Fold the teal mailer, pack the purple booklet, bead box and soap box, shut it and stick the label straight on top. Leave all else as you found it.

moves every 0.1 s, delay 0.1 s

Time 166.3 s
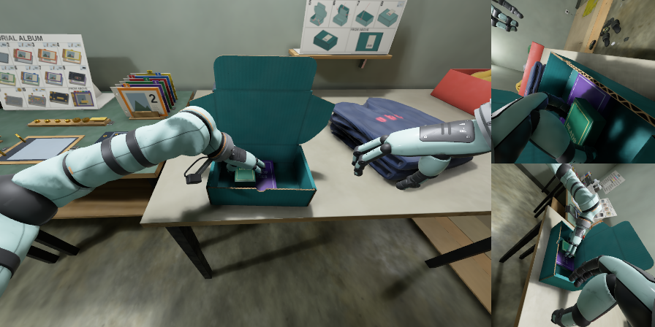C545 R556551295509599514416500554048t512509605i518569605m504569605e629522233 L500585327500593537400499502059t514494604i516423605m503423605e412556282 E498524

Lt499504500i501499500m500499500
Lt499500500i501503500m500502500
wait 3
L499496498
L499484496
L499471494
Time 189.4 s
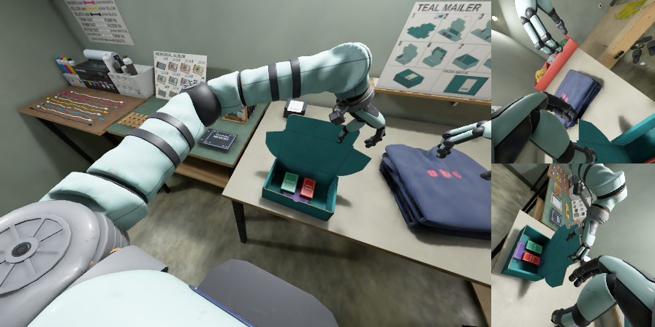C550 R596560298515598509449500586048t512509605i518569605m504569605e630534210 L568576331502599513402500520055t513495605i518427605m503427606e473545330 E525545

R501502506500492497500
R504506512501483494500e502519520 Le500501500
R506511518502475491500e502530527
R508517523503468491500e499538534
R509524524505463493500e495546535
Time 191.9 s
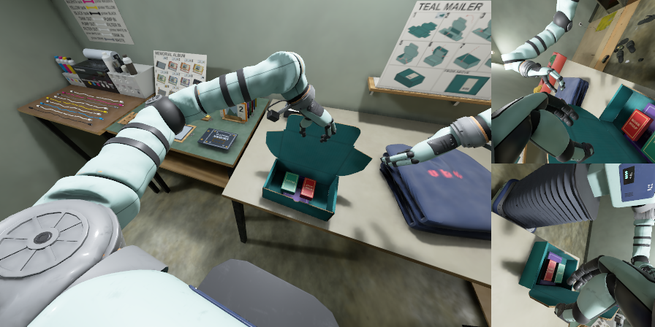C550 R598587326491583555409515461033t513517604i518562605m503564605e618572246 L545580341514596522410504542039t513487605i518435605m503436606e449554333 E525545

R493493511504485492500 L452509522506514496500t500499500i500501500m500501500
R492493511505485492500 L452509523506513496500i500499500m500499500
R492494511505485493500 L452509523506513497500
R493493511505485493500 L452509523506514497500t500501500
R493493511505485492500 L455508522506514497500
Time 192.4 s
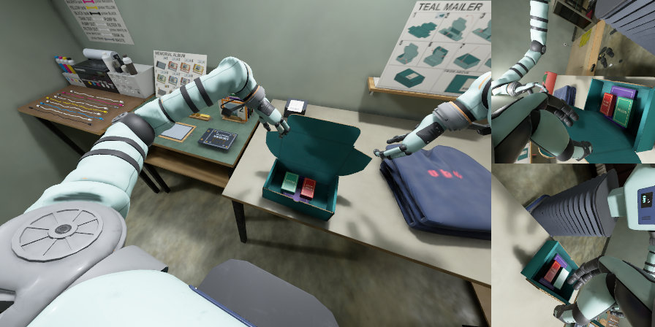C550 R594584333485580559427531439036t513515605i518564605m503564605e613566256 L520585354528592528424503564035t513485605i518437605m503437605e428562329 E525545

R493493510504485492500 L459507520506514497500
R491493511504486493500 L467505518507515498500
R485495513504487494500 L480502514508516499500
R480497514503491496500 L493499509508516500500
R476498513502496498500 L503496506508515501500
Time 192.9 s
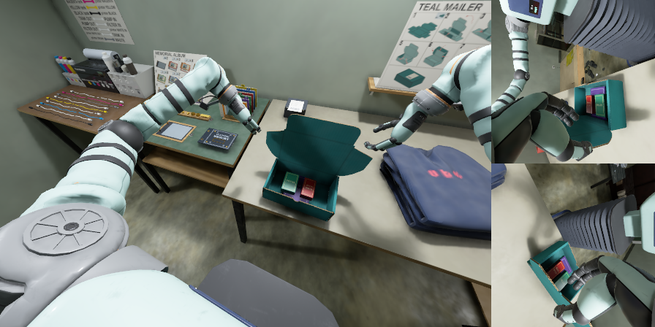C550 R587581341478577560454545424036t513515605i518564605m503564605e605561265 L500589366542586530448496585036t513485604i518436605m503436605e420565326 E525545

R474499511 L509495503508515502500
R474500510 L512494501509516502500
R479500507 L513493501509516501500
R489499502 L514493501509515501500
L514492501509515502500
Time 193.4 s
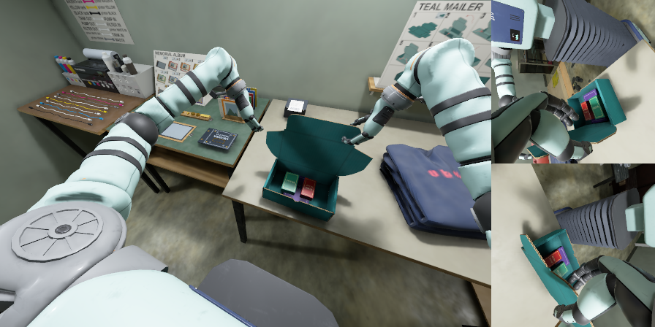C550 R574582347478577560456547423036t513515605i518564605m503564605e597560272 L506586368550582529476481595036t513485604i518436605m503436605e429562329 E525545

L515492501509515502500
L515493501509516501500
L514493501509516501500
L513493501509515502500
L513493501509515502500
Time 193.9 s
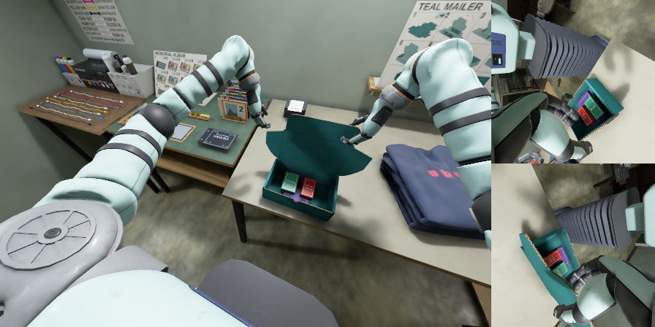C550 R574582347477577560456547424036t513515605i518564605m503564605e596560272 L514583369556579526506465593036t513485604i518436605m503436605e441559332 E525545

L516493500508515501500
L521494497508513501500
L525496493506510501500
L527498489
L527499486501501500500
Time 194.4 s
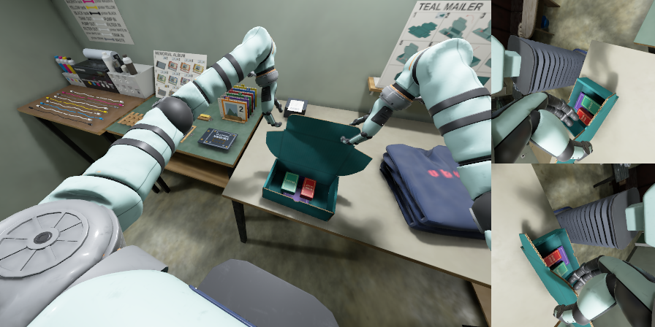C550 R574582347477577560456547424036t513515605i518564605m503564605e596560272 L524581369560577522528454584036t513485604i518436605m503436605e454555333 E525545

L526500486
L521500489
L510499493
hold
hold
